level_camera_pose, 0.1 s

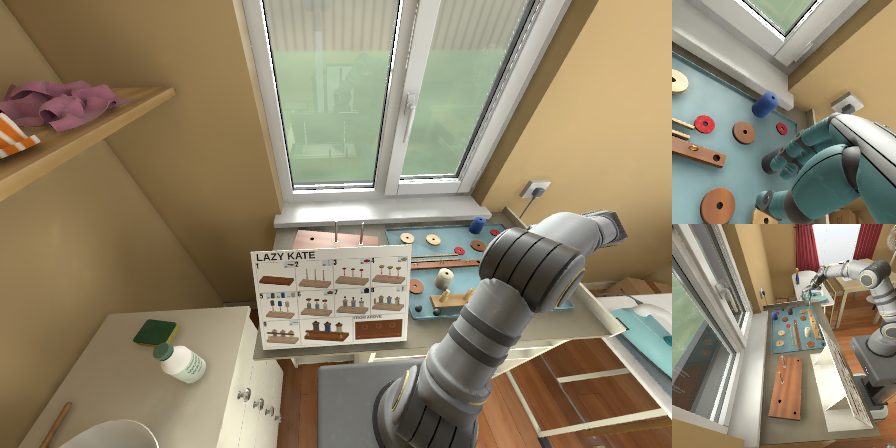R 544 503 419, -1 100 1, 37 -1 93, 21, tips 12 22 105, 17 56 105, 4 56 105. Base. Camera 715, 0 69 72, 100 0 0
R636626355499600501537499593021t500500500i500500500m500500500 B500500500

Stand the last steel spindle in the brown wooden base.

R653627349500600500548500588021
